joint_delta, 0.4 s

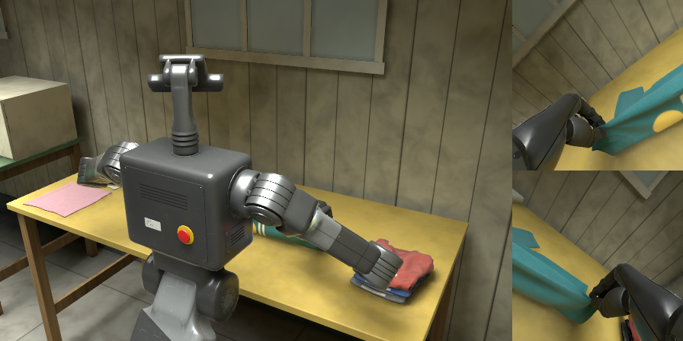R joints 38 42 -66 124 -7 -77 74, 462 -134 110, 41 0 -91, 91 1 41, 0, tips 14 41 124, 22 50 125, 2 50 126, -13 47 122, -28 49 109. L joints 38 63 -66 126 -2 -61 81, 459 240 109, 40 0 -92, -92 0 -40, 0, tips 16 -38 125, 22 -52 126, 6 -51 126, -13 -47 121, -28 -49 109. Torso joints 338. Base. Camera -831 -707 905, 78 49 -39, 52 -85 -2

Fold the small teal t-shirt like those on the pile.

R448508480513435504530500t507542475i495474486m504486492r500500500l500500500 L447510481511423502549500t506456473i496527486m499514492r500500500l500500500 B500500500
